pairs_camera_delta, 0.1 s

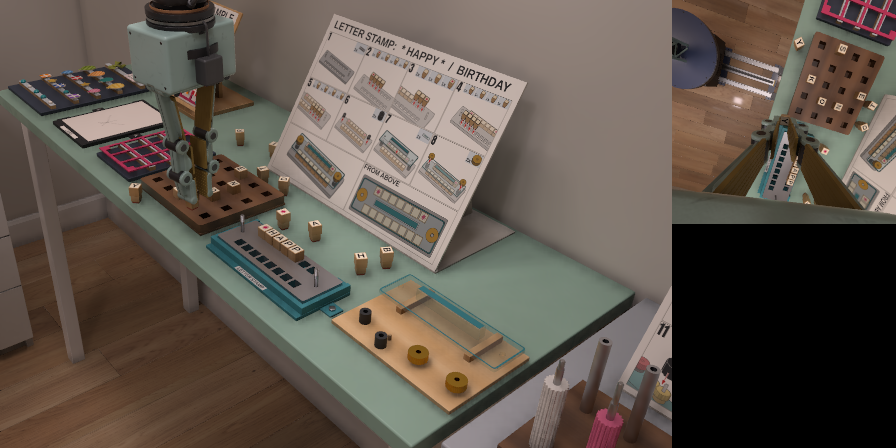R -210 -60 1081, -3 85 52, 64 -38 67, 16. Camera 615, 4 -86 -52

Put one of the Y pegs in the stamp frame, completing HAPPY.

position x=+51 y=+12 z=-27 rotation rx=+0.0 ry=+2.3 rz=+2.0 grip=-5
